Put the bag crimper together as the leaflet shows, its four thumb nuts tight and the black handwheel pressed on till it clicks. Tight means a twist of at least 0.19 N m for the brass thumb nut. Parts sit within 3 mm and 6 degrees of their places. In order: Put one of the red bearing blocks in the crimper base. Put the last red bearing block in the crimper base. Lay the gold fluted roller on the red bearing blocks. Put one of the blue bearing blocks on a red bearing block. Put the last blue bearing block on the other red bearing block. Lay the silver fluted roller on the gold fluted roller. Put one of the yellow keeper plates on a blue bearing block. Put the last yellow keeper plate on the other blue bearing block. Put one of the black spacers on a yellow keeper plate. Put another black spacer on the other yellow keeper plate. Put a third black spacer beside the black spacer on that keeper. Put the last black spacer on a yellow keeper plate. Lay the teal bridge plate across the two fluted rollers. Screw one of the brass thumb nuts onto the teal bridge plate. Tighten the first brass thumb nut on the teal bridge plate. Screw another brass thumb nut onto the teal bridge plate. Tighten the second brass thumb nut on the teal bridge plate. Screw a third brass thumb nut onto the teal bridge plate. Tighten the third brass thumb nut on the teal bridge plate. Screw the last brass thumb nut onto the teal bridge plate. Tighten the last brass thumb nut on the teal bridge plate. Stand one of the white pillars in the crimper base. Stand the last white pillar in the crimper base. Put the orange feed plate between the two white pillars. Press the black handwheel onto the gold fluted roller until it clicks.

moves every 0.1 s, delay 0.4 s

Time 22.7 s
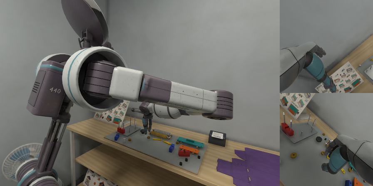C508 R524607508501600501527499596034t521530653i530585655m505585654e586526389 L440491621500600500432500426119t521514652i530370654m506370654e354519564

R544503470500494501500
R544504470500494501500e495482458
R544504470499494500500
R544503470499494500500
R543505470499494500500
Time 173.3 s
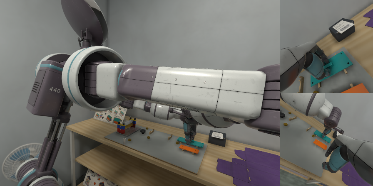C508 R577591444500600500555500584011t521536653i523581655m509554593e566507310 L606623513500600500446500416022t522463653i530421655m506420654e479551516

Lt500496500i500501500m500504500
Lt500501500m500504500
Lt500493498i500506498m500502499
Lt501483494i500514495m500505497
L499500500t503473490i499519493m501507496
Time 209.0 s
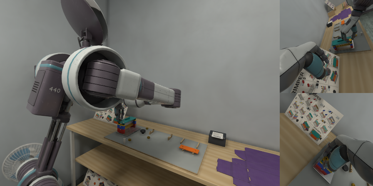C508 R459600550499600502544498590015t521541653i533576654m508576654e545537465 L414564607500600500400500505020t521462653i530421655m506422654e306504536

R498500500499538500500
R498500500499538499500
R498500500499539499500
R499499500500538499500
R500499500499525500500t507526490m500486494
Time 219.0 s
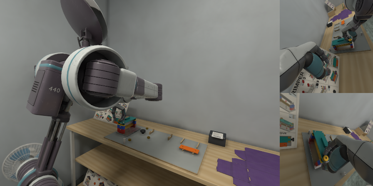C508 R458600550500600498592501539030t522532653i534583655m509583655e530531478 L414564607500600500400500505020t521462653i530421655m506422654e306504536

R502499500501455502500e536493469
R502499500502455502500
R502502500503456502500
R502501501503465502500
R501500500502482502500
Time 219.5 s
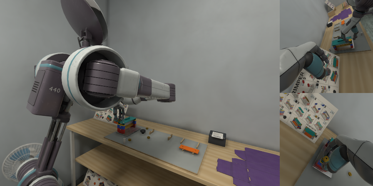C508 R459600550502600498535501594030t522532653i534583655m509583655e548525466 L414563607500600500400500505020t521462653i530421655m506422654e306504536

hold
hold
R501500501
hold
hold
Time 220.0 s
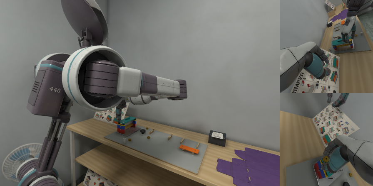C508 R459600550501600502480498598030t522532653i534583655m509583655e557520458 L414563607500600500400500505020t521462653i530421655m506422654e306504536

hold
R500501500
hold
hold
hold
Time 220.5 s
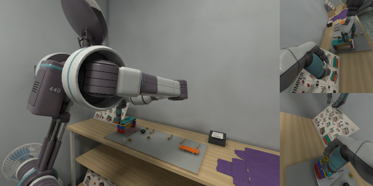C508 R459600551500600502480498598030t522532653i534583655m509583655e557521458 L414563607500600500400500505020t521462653i530421655m506422654e306504536

Rt500504500i500497500m500496500
Rt500505500i500495500m500495500
Rt500505500m500495500
Rt499505500i500495500m500495500
Rt499505500i500495500m500495500
Rt500505500i500495500m500498500
Rt500502499i500499500
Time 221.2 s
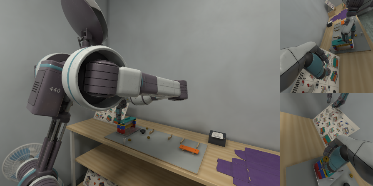C508 R459600550500600502480498598022t522537653i534579655m509579655e557521458 L414563607500600500400500505020t521462653i530421655m506422654e306504536

Rt501512496i499495498m500494497
Rt502522492i498490496m499488495
Rt503530489i497486495m499484493
R500499500500505500500m499485493
R500499500500514500500i497486495
R500499500500521500500
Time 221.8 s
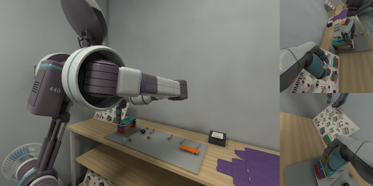C508 R459600550500600502480498598014t522541653i534575654m509576655e557521458 L414564607500600500400500505020t521462653i530421655m506422654e306504536

R501499500500524500500
R501499500500525499500
R501499500500525499500
R501499500500519499500t507529489
R502499500500510499500
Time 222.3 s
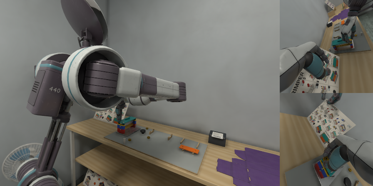C508 R459600550499600502502498600013t519541653i534574654m509576654e554526460 L414564607500600500400500505020t521462653i530421655m506422654e306504536

hold
hold
R502499500500501500500
R502499500500508500500
R501499500500516500500
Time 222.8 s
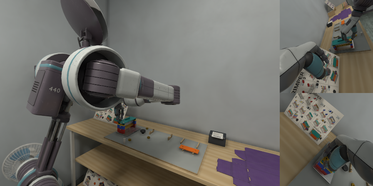C508 R459600550500600502532498595013t519541653i534574654m509576654e549529464 L414564607500600500400500505020t521462653i530421655m506422654e306504536

R501499500500520499500t509529489m498484493
R500499500500519499500
R501499500499512500500
R501499500499505500500t511529489
hold
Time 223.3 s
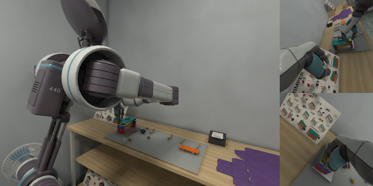C508 R459600550500600502545498589013t519541653i534574654m509576654e545532467 L414564607500600500400500505020t521462653i530421655m506422654e306504536

hold
R501499500500502499500
R501499500500508499500
R501499500500514500500t511529489
R501499500500517500500
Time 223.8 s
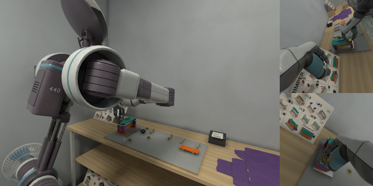C508 R459600551500600501557499582012t518541653i534573654m508575654e542533469 L414563607500600500400500505020t521462653i530421655m506422654e306504536

R500499500500516500500
R500499500500510500500
Rt513530489
hold
hold
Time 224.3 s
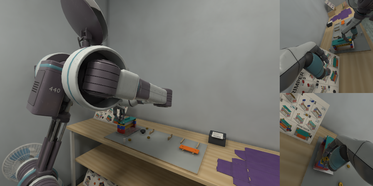C508 R459600551501600502572498570012t518541653i534573654m508575654e537536472 L414564607500600500400500505020t521462653i530421655m506422654e306504536

R501499500500506500500
R500499500500513500500
R500499500500514499500
hold
hold
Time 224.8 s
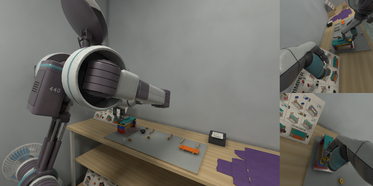C508 R459600551501600502577498564012t518541653i534573654m508575654e535537473 L414564607500600500400500505020t521462653i530421655m506422654e306504536

Rt514530488
hold
Rt507515496i499493498m500492497
Rt499500500i500499500m500499500
Rt500499500i500501500m500501500
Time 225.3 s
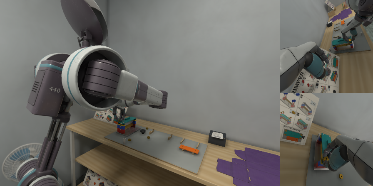C508 R459600551502600501584498555012t518541653i534573654m508575655e532538475 L414564607500600500400500505020t521462653i530421655m506422654e306504536

hold
R500500499t501500500i499501500m500501500
Rt501500500i499501500
Rt502496500i499505500m500505500
Rt503491499i500510499m500508499
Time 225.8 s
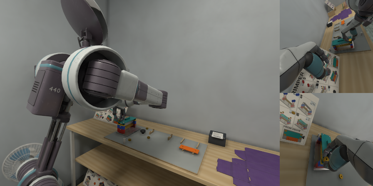C508 R459600551502600502584498554017t517539653i534575654m508577655e532538475 L414564607500600500400500505020t521462653i530421655m506422654e306504536

Rt504492500i500511500
Rt502496500i500506500m501503500
Ri500500501
hold
R500493500
R500481500
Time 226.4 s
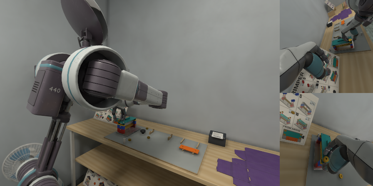C508 R459600551502600501584498554035t521531653i534586654m508585654e532539475 L414564607500600500400500505020t521462653i530421655m506422654e306504536

R506476492500503501500
R516482480499507501500
R524497469499510501500e522489487
R528511464499511500500e525475488
R529520463499511500500e525466489
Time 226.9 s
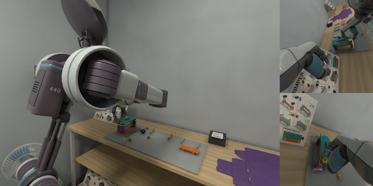C508 R459594550501600502585498553033t521531653i534584655m509585655e533536475 L414563607500600500400500505020t521462653i530421655m506422654e306504536

R528523463499511501500e522464490
R529522463499512501500e520466490
R530522462498512501500e520483485
R527527465498511501500
R523535471498509500500
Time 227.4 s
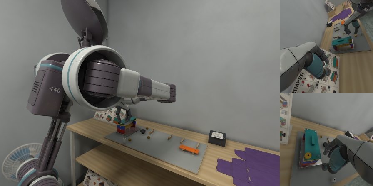C508 R473599532500600502593499536033t521531653i534584655m509585655e546524468 L414564607500600500400500505020t521462653i530421655m506422654e306504536

R515537480499506500500
R507532491
R502521498
R500510500
hold
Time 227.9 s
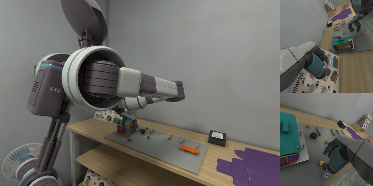C508 R486614516499600500598501520033t521531653i534584655m509585655e554526460 L414563607500600500400500505020t521462653i530421655m506422654e306504536

R500500500
hold
hold
hold
R499499500
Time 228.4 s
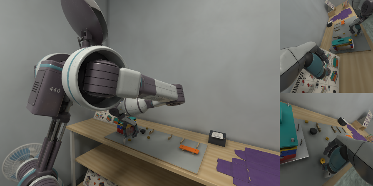C508 R486620516499600500598501519033t521531653i534584655m509585655e554528460 L414563607500600500400500505020t521462653i530421655m506422654e306504536

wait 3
R500501500
R500503501
R500505501
R500506501500500499500
R499506500
